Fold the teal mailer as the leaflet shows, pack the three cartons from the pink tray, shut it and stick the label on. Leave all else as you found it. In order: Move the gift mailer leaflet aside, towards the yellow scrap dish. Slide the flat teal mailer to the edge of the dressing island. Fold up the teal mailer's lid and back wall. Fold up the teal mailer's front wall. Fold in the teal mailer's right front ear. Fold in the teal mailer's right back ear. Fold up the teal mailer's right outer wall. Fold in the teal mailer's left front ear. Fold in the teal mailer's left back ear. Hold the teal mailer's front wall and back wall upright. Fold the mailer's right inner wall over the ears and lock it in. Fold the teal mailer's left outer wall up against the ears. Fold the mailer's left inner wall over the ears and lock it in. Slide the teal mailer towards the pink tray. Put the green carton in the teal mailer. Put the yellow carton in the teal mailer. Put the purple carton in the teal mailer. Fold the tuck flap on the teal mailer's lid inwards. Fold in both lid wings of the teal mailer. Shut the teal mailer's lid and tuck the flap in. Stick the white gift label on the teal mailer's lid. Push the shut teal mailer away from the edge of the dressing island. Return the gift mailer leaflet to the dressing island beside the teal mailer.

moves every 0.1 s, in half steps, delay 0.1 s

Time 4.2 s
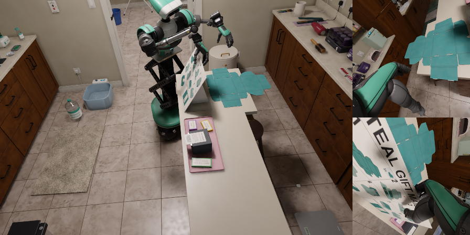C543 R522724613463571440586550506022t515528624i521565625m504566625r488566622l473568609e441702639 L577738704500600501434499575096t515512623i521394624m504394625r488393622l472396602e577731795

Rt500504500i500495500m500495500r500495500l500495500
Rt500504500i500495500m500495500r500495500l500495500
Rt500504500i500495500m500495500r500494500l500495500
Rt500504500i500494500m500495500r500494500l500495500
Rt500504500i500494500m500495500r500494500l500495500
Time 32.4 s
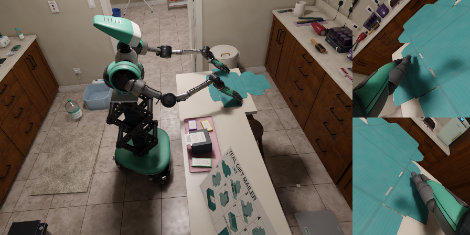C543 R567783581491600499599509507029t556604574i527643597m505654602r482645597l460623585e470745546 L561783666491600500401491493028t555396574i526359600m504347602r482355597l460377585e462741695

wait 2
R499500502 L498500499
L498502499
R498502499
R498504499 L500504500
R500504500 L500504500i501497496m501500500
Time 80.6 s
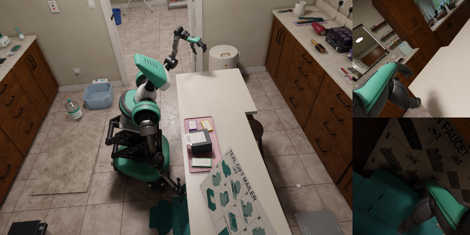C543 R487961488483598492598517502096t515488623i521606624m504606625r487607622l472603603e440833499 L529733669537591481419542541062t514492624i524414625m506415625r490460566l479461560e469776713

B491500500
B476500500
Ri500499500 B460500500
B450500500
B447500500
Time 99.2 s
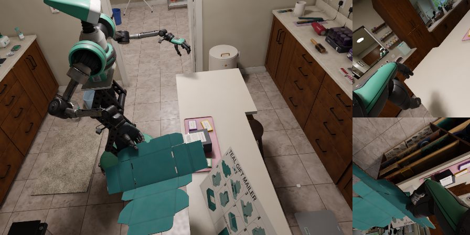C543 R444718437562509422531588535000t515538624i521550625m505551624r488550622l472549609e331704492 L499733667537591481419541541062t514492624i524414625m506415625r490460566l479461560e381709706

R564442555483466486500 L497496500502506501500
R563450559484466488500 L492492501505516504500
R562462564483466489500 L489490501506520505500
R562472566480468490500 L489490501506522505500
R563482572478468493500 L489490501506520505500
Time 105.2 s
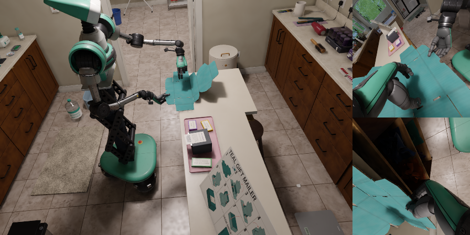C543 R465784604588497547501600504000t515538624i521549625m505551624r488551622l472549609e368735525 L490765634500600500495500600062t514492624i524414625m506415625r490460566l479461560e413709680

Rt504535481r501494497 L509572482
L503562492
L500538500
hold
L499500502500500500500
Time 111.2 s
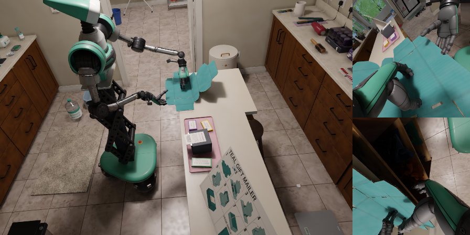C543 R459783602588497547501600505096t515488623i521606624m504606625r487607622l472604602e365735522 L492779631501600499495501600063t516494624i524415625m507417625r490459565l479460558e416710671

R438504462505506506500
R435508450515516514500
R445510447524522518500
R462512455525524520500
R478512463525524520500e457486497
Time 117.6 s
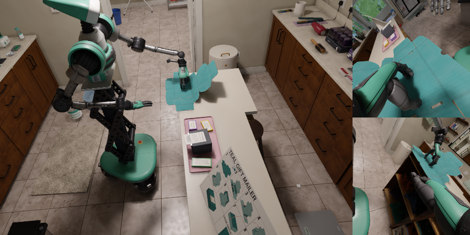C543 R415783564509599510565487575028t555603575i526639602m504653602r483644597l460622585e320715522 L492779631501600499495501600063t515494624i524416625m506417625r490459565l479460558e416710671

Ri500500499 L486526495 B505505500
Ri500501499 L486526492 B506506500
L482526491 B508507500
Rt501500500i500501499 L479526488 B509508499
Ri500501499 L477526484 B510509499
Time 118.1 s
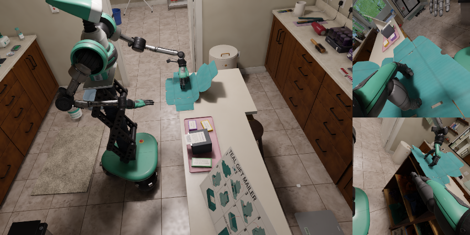C543 R419783568509599510565487575029t556604575i526641600m504653602r482645597l461623585e324715525 L492779631501600499495501600063t516494624i524415625m507416625r490459565l479460558e416712677

Ri500502497 L475526483 B511509500
Ri500501499 L474526482 B512510500
Rt499500500 L474526482 B512511500
Ri500500499 L473526479 B513511500
Ri500500499 L472526481 B513511500
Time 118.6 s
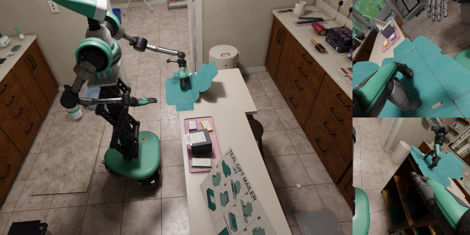C543 R424783573509599510565487575029t556604574i526641600m504653602r482645597l461623585e329715531 L492779631501600499495501600063t516494624i524415625m507416625r490459565l479460558e418716684

Ri500502497 L474526482 B513511499
L475526483 B512511499
L475526483 B512510500
L478526483 B511509500
L480526487 B510508500
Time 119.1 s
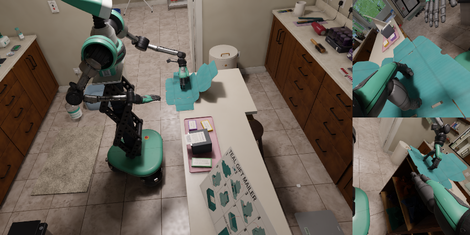C543 R431783579509599510565487575030t556604574i526643597m504653602r482645597l461623585e335715536 L492779631501600499495501600063t516494624i524415625m507416625r490459565l479460558e420718691

L481526488 B508507500
L485526491 B507506500
L488526493 B506505499
L491526495 B505504499
L494526498 B503503500
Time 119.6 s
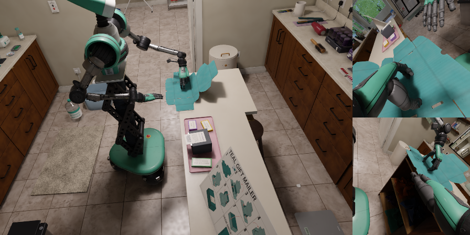C543 R434783582509599510565487575030t556604574i526643597m504653602r482645597l461623585e338715540 L492779631501600499496501600063t516494624i525415625m507416625r490459565l479460558e422719694

hold
L498526503
hold
hold
hold
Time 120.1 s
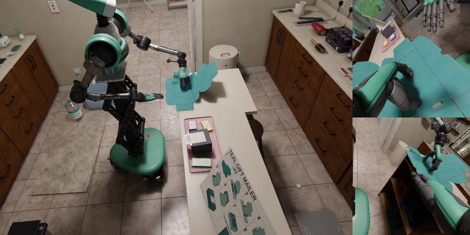C543 R434783582509599510565487575030t556604574i526643597m504653602r482645597l461623585e339715540 L492779631501600499495501600063t516494624i524415625m507416625r490459565l479460558e422719695

Re505498481
Re516492447
Re527486422
Re535482416
R506500499e540480422
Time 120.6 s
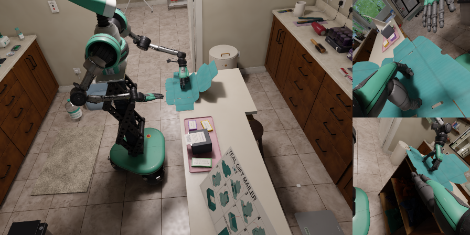C543 R434783582509599510565487575030t556604574i526643597m504653602r482645597l461623585e344713527 L492779631501600499495501600063t516494624i524415625m507417625r490459565l479460558e422719695

R504500501e542480429
Re544478433
Re545480439
Re541482451
hold
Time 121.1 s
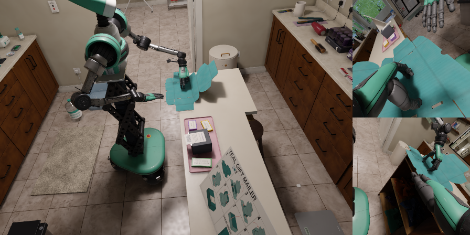C543 R434783582509599510565487575030t556604574i526643597m504653602r482645597l461623585e354708511 L492779631501600499495501600063t516494624i524415625m507417625r490459565l479460558e422719695

hold
hold
hold
R501534506504502498500 L499524504
R498566509506504495500
R497582510508504493500
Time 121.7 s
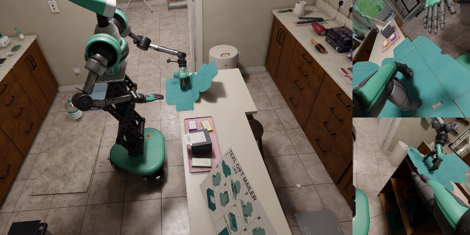C543 R433790583511599512566484574030t556604574i526643597m504653602r482645597l461623585e356710511 L492779631501600499495501600063t516494624i524415625m507417625r490459565l479460558e422719695

R500576513508506493500
R517552524505512496500
R535522540503518500500
R546506548500520500500
R546500546497520500500
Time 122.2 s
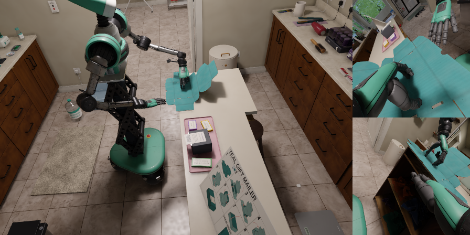C543 R439801591515598514573479565030t556604574i526643597m504653602r482645598l461623585e354720526 L492779631501600499495501600063t516494624i524415625m507417625r490459565l479460558e422719695

R525474530496516505500
R503444512493510509500
R495434504491506511500l500499501
R502436501489506511500l500500501
R510438503489506511500r500501498e491504534
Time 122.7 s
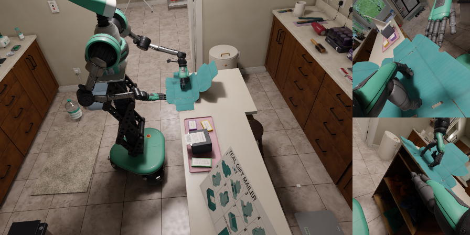C543 R440788595507600505581491558030t556604574i526643597m504653602r483643600l461621588e346722541 L492779631501600499495501600063t516494624i524415625m507416625r490459565l479460558e422719695

R518438506490506513500r499501498l499502499e511512516
R524442508490506513500l499502498e530520503
R529446508490506513500r499504496l499504495e543526500
R534454509490506513500l499503496e549530508
R535460510491504511500r499504496l500503496e558532507
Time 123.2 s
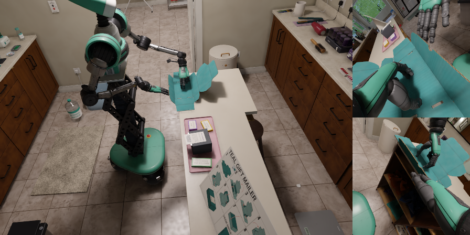C543 R444777596495600497584506554030t556604574i526643597m504653602r483643600l460622587e353727545 L492779631501600499495501600063t516494624i524415625m506416625r490459565l479460558e422719695

R539466512493504512500e569532503 L496526505
R543470510493504512500r499506493l500503495e579530496
R545478510491506511500r499508490l500500499e585526498 L496526505502500501500
R548486510491506511500r499507491e579524509
R545492510493506512500m500502498r498506491l500499501e577518509
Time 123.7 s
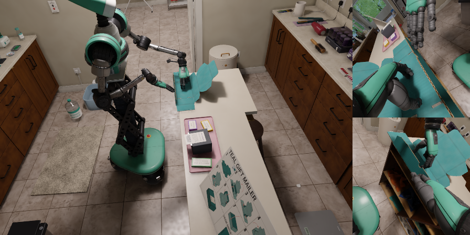C543 R453771598483598490585519548029t556604574i526643597m505652603r484644599l461621588e372734546 L492779631501600499495501600063t516494624i524415625m506416625r490459565l479460558e422719695

R540498511493504512500m499502498r497505493l499502497e573512504
R528500506495502509500r498504493e550504498
R512502501499500502500m499504495r500501497
R486502495505498491500r501499500
R463508489509494485500m498505494
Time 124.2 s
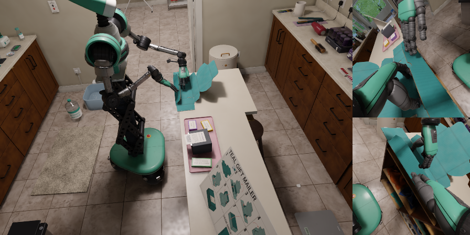C543 R456770599480597489585523546029t556604574i526643597m505651604r482645598l460620588e379735545 L492779631501600499495501600063t516493624i524415625m506416625r490459565l479460558e422719695

R448518485512490479500r501500500
R445528485513490477500r500500499
R465522490509492485500m499503497r500500499
R487510497m500501498r500500499l500502497
Rm500500501r500500499
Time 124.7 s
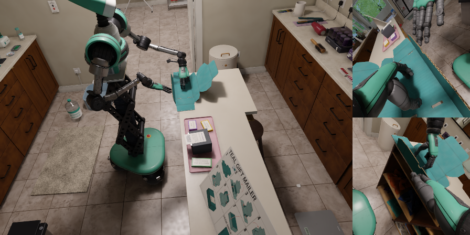C543 R446774596495600496584506554031t556604574i526643597m504655600r483640603l460621588e362727533 L492779631501600499495501600063t516493624i524415625m506416625r490459565l479460558e422719695

R504502501m501499501r499504495
Rm500499501
hold
Rm500499501
hold
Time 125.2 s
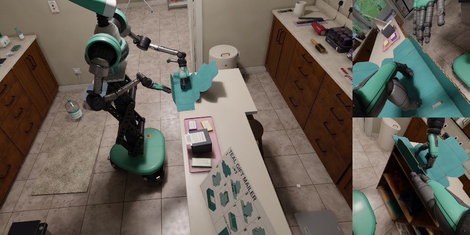C543 R446774596494600496584507554030t556604574i526643597m504654601r483641602l461620588e363728533 L492779631501600499495501600063t516493624i524415625m506416625r490459565l479460558e422719695

R504502501
Rr500504495
hold
Rr500504494
R495502486499492502500r499505493
R484502462499478502500r499505493
R474504442499466502500r499503495
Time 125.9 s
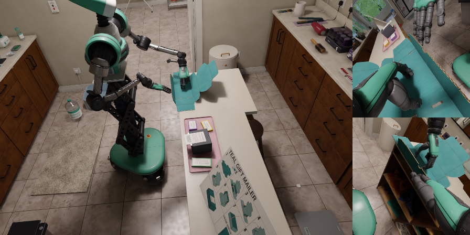C543 R445775594494600495582507557030t556604574i526643597m504653602r483643600l461620588e363725528 L492779631501600499495501600063t516493624i524415625m506416625r490459565l479460558e422719695

R472506438499460502500r500500499
R485506441498460503500
R503510447498460503500r501500500
R521512450498460503500r500504495
R531512451498462503500e557466453
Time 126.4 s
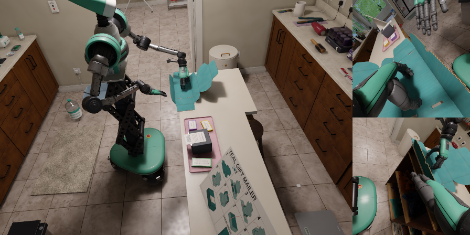C543 R441777578495600491554510584030t556604574i526643597m504653602r483641602l461621588e371712506 L492779631501600499495501600063t516493624i524415625m506416625r490459565l479460558e422719695

R534512450498462503500r499504495e554472463
R532512452498462503500
R532514452498460503500
R532514452499460502500
R534514453497462500500
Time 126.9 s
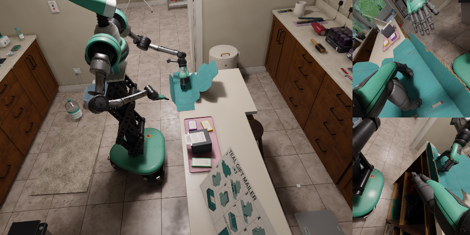C543 R448780566497599488525512596030t556604574i526643597m504653602r483642601l461621588e385706499 L492779631501600499495501600063t516494624i524415625m506416625r490459565l479460558e422719695

R532514452496462502500
R541510466497470500500
R557504491499484502500
R564496509
R562488515494500501500
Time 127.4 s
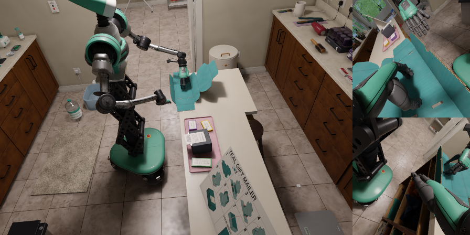C543 R461781559499599486501514599030t556604574i526643597m504653602r482642601l461621588e395710503 L492779631501600499495501600063t516494624i524415625m506416625r490459565l479460558e422719695

R556484513491500498500l499501498
R555486510493500499500l499502498
R557490509494502501500
R557492509494502501500l498503496
R556494513l498503496
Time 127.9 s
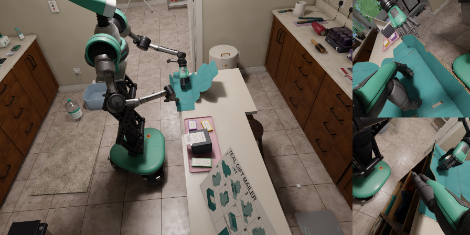C543 R474778561499598480501520598030t556604574i526643597m504653602r484642602l460622587e406714509 L492779631501600499495501600063t516494624i524415625m506416625r490459565l479460558e422719695

R555496520l499502497
R545498533500500500500r498504495
R527500546m498502498r499503496
R507500553
R492500552m499502497r501500500l500502498
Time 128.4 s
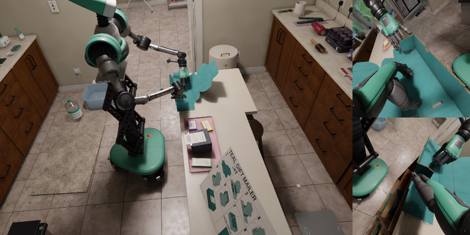C543 R483778569499598479501521598029t556604574i526642598m504653603r482643600l460622586e414717517 L492779631501600499495501600063t516494624i524415625m506416625r490459565l479460558e422719695

R493496525m500500499l500502497
R504490478i502502497r501500500l500502498
R515486441i502502498m500500501r500500499
R519486426l500499501
R524490427l500499501
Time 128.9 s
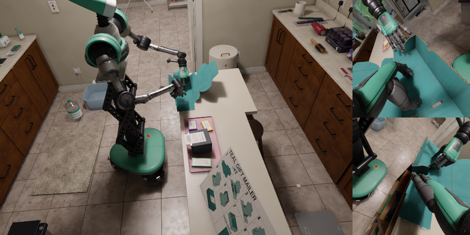C543 R484775564500598479501521598031t556604574i527644596m504654602r483639604l460624584e414715514 L492779631501600499495501600063t516493624i524415625m506416625r490459565l479460558e422719695

R533492432i500499501r499504495
R539496437
R541498438
R552500452497504500500r499505494
R578504482494510501500
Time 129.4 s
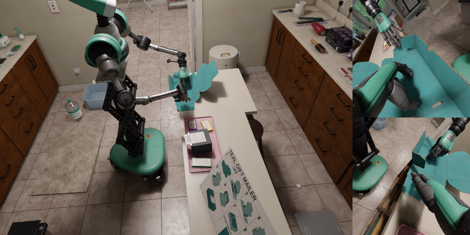C543 R491774549499598479502521598030t556604574i527643597m504653602r483640603l460623585e418712513 L492779631501600499495501600063t516493624i524415625m506416625r490459565l479460558e422719695

R596506507490514500500
R603506517489516501500
R600510522493514499500r500503496
R593518530501508498500
R571522542507500498500
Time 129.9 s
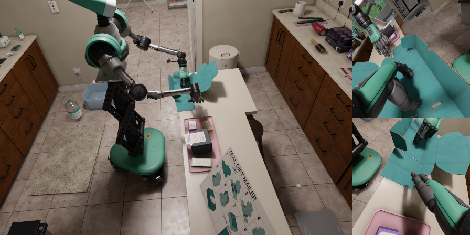C543 R517776551496597475513526596030t556604574i527643597m504653602r482642601l460623585e439707532 L492779631501600499495501600063t516494624i524415625m506416625r490459565l479460558e422719695

R541520562508492496500
R500516558505492496500
R461508533
R441504507503498500500
R444502497507494501500
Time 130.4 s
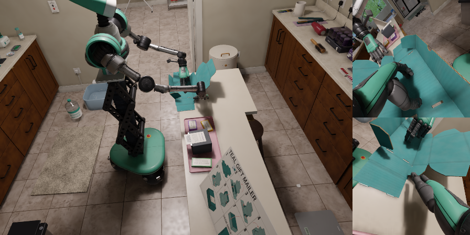C543 R515779561498598479510521597030t556604574i526643597m504653602r483642601l460623585e437711534 L492779631501600499495501600063t516493624i524415625m506416625r490459565l479460558e422719695

R456496498507490501500 L496524505
R462484501504490501500
R461480508502490501500 L496526505
R458488515502490501500
R462498529502490501500
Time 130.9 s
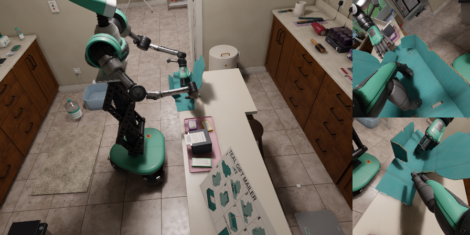C543 R503775563500598482502518598030t556604574i526643597m504653602r483642601l460623585e428714525 L492779631501600499495501600063t516494624i524415625m506416625r490459565l479460558e422719695

R476502544500490500500
R491502557499492502500m501500500
R504502564
R502502530502500501500m502500499
R490508464502504501500m501501498
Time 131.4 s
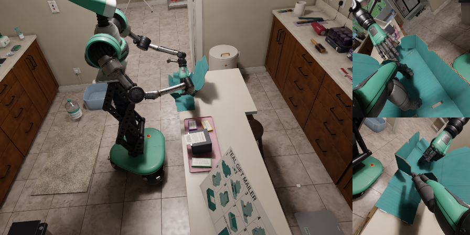C543 R500776574501598482497518598029t556604574i527643597m504652603r483641602l460623585e428716529 L492779631501600499495501600063t516494624i524415625m506416625r490459565l479460558e422719695

R475510412503510500500r499504495
R462510399506516499500m499501499
R467506421506516499500r500503496
R485504461r500499500
R499502492
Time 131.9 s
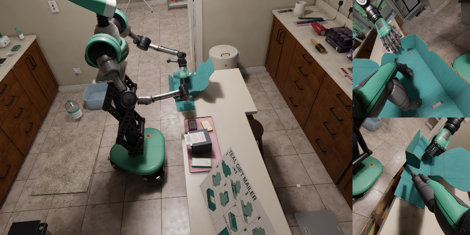C543 R492777556500599486507514599030t556604574i527643597m504653602r483642601l460623585e416716516 L492779631501600499495501600063t516494624i524415625m506417625r490459565l479460558e422719695

Rr500503496
hold
hold
R475504468506512499500
R448506439511526499500
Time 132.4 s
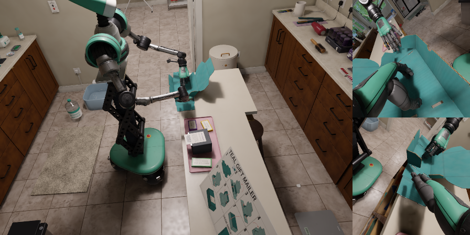C543 R491777554499599487510513599030t556604574i527643597m504653602r483641602l460623585e413715514 L492779631501600499495501600063t516493624i524415625m506416625r490459565l479460558e422719695

R428512436514532498500
R421516459517532498500
R415520479516534495500
R413522491516534495500
R412524495515532497500
